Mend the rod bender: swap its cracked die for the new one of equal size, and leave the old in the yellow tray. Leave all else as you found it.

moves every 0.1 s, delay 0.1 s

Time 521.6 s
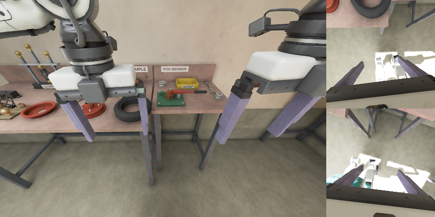C537 R550556291500600500599500515128e613491252 L471563298500600500599500515128e402508271

hold
R500497500 L500497500
R500491500e500491500 L500491500e500491500
R500483500e500482500 L500483500e500482500
R500476500e500477500 L500476500e500477500
R500473500e499477499 L500473500e501477500
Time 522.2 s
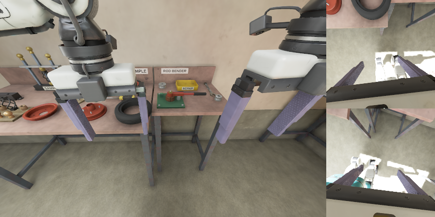C537 R550555291500600500599500515128e613492251 L471562298500600500599500515128e402509270

R500476500e499478499 L500476500e501478500
R500480500e500480500 L500480500e500480500
R500482500e500480501 L500482500e500480500
R500485500e501481501 L500486500e499481501
Re501488501 L500493500e499489501
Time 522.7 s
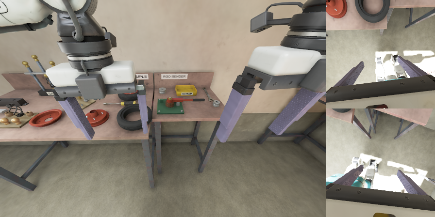C537 R549555291500600500599500515128e613491251 L471562298500600500599500515128e402508271

R500499500
hold
hold
hold
hold
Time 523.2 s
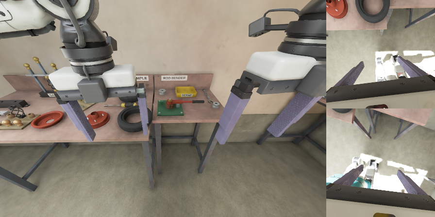C537 R550556291500600500599500515128e613491252 L471563298500600500599500515128e402508271

B500500494
B500500483
B500500470
R501500500 B500500458
L501500500 B500500448
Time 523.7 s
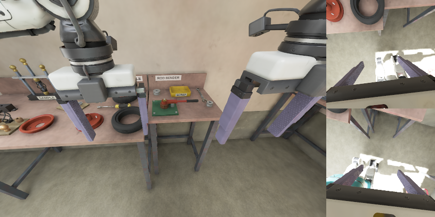C537 R550556291500600500599500515128e613491251 L471563298500600500599500515128e402508271

B500500439
R501500499 B500500432
B500500427
B500500425
B500500425
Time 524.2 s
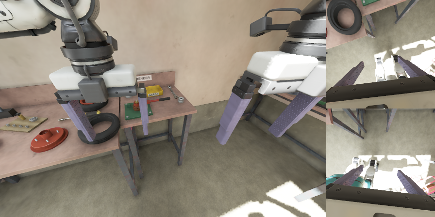C537 R550556291500600500599500515128e613491254 L471563298500600500599500515128e400508268

B500500428
B500500432
B500500439
B500500448
B500500459
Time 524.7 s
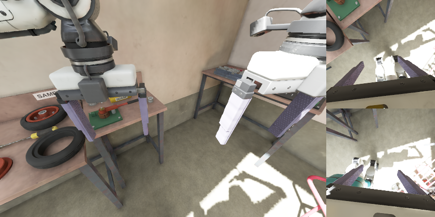C537 R550556291500600500599500515128e614491251 L471563298500600500599500515128e402508271

B500500470
R499500501 B500500483
L499500500 B501500494
B507500500
B517500501
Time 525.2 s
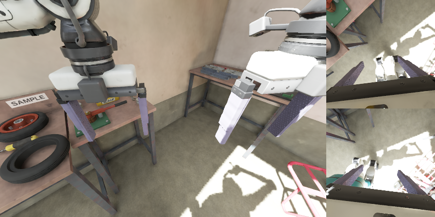C537 R550556291500600500599500515128e614491251 L471563298500600500599500515128e402508270

B528500500
B538500500
B547500500
B553500500
B559500500
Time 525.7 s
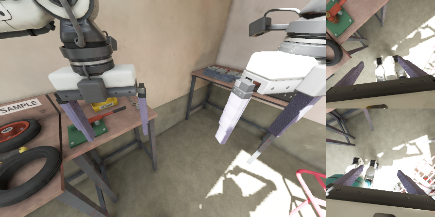C537 R550556291500600500599500515128e614491252 L471563298500600500599500515128e402508271

L500500500 B563500500
B566500500
B567500500
B567500500
B565500500
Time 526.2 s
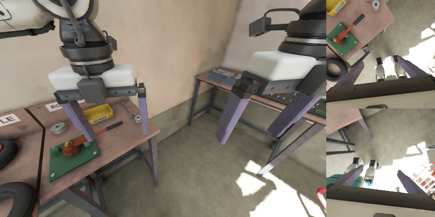C537 R550556291500600500599500515128e613491251 L471563298500600500599500515128e402508271

B562500500
B557500500
B550500500
B542500500
B534500500
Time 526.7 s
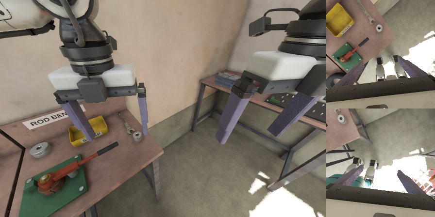C537 R550556291500600500599500515128e613491251 L471563298500600500599500515128e402508270

B524500500
B514500500
B505500502
B500500508
B499500520
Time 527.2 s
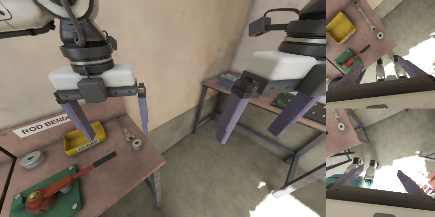C537 R550556291500600500599500515128e613491252 L471563298500600500599500515128e402508271

R499500500 B500500532
B501500544
L499500500 B501500553
R499499500 B500500562
B500500568
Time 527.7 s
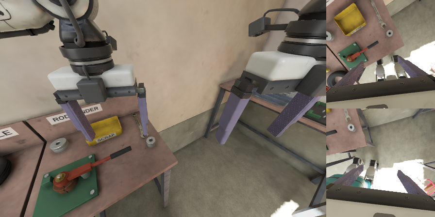C537 R549556291500600500599500515128e613491251 L471563298500600500599500515128e402508270

R499500500 B500500573
L499500500 B500500576
B500500576
R500500500 B500500574
B500500571
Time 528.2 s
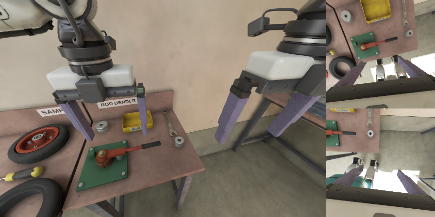C537 R549556291500600500599500515128e613491252 L470563298500600500599500515128e402508270

B500500565
B500500558
L501500500 B500500548
B500500538
R501500500 B500500526
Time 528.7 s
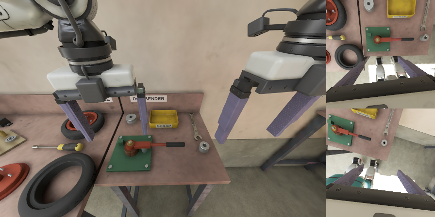C537 R549556291500600500599500515128e613491252 L471563298501600500599499515128e402508270

B500500514
R501500499 L501500500
hold
hold
hold
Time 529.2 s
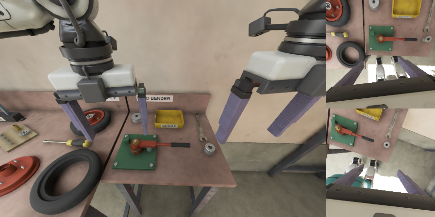C537 R549556291500600500599500515128e613491251 L471563298500600500599500515128e402508271

hold
hold
R502499502500501501500
R505498505501503502500
R508496508502504502500e507504494
R511495510502506503500e508506491
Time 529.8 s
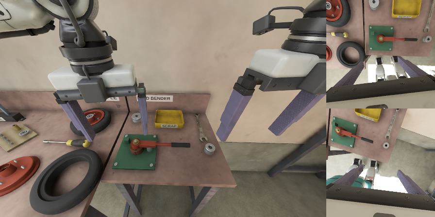C537 R552555294497600502599503510128e615492250 L471563298500600500599500515128e402508271

R514494513503507505500e511509489
R518494516503509506500e515513488
R522494517503510507500e516516487
R525496518503511508500e518520486
R528497519504512509500e518523487
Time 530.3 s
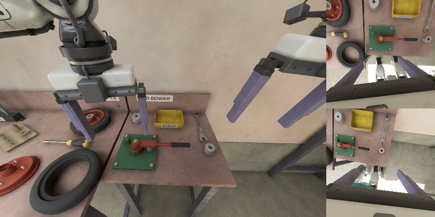C537 R562552302485599508599515494128e623500244 L471563298500600500599500515128e402508271

R530500519503512509500e519526488
R531504519502512510500e518530491
R531508519501512511500e517534493
R529513519500511511500e515536496
R526518519499510511500e513538501
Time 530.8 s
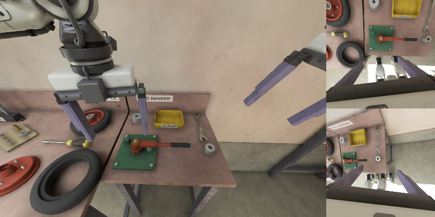C537 R578555312468593516590535474128e633519239 L471563298500600500599500515128e402508271

R521524520499508510500e511541505
R515529521498506510500e507539511
R508533521496505509500e504539516
R500535521495503508500e500538522
R492537522495500506500e496536527 Le500500500
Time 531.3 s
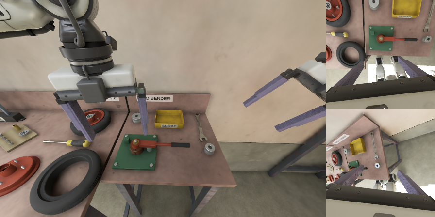C537 R585571323452586515578550462128e637540246 L471563298500600500599500515128e402508271

R485537522495498504500e493532531
R478534523495496502500e489526534
R473534521495495500500e485521537
R470531521496494497500e482515538
R469528519497493495500e480508538
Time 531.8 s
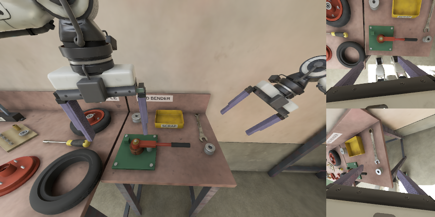C537 R572590335449586502580548464128e629554266 L471563298500600500599500515128e402508271

R469523518498492493500e478503537
R471519517499491491500e477497535
R474516517500492490500e476493533
R478512516501492489500e476490530
R482508515502493488500e476485528
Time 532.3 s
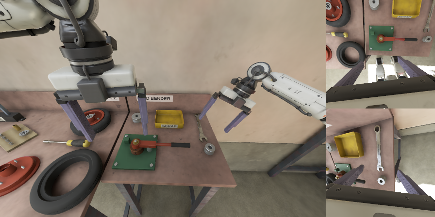C537 R557600345465593493591533476128e616552285 L471563298500600500599500515128e402508271

R486505515503494487500e477483524
R490502515503494488500e478484520
R493500514504495488500e480484517
R496498513504496489500e482485513 Le500500500
R498496512504497490500e485485510
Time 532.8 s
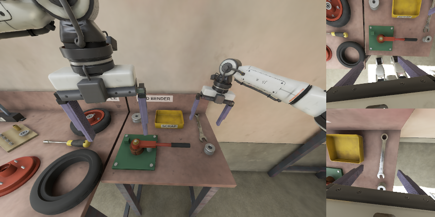C537 R552601353488599495599512488128e605544296 L471563298500600500599500515128e402508271

R499496510503497491500e486487509
R500496508503498493500e489491507
R500497506502499495500e492492504
R501498505502499497500
hold
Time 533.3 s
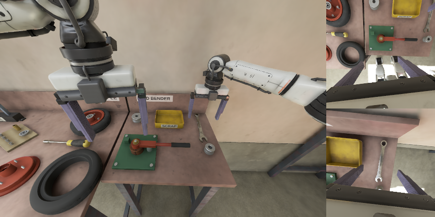C537 R552598357500600500600500492128e599538299 L471562298500600500599500515128e402508270

R500499500
hold
hold
R500506500500500500460 L497507497500501500500
R500513500500500500460 L493514494500502500460
R500521500500500500460 L488524491500504500460
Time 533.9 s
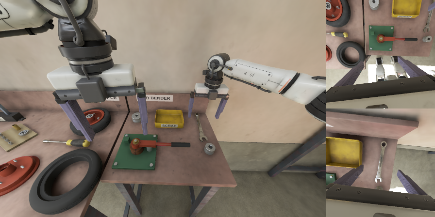C537 R552600357500600500600500492126e599539299 L470564297500600500599500514128e400509270

R500524500500501500460 L485531489500506500460
R500521499500501500460 L482537486500506500500e478517492
R500515500500500500460 L481539485500506500500
R500509500500500500475 L482537485500506500460
R500505500 L484533487500506500460
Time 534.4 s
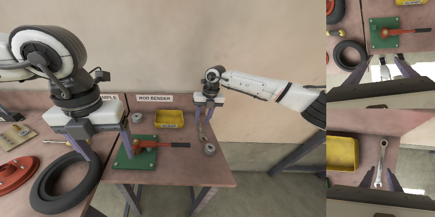C537 R552611357500600500600500491030e600543299 L460585290500600500600500502088e389520266

R500502500 L488525491500505501460
L492516494500503501460
L496508497499501500460
L499502499499500500471
hold
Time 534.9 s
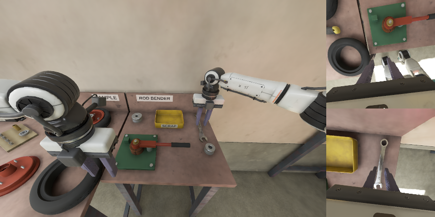C537 R552612357500600500600500491030e600544299 L456593287500600500600500497048e385525264

L500499500
hold
hold
R499506499
R499511499
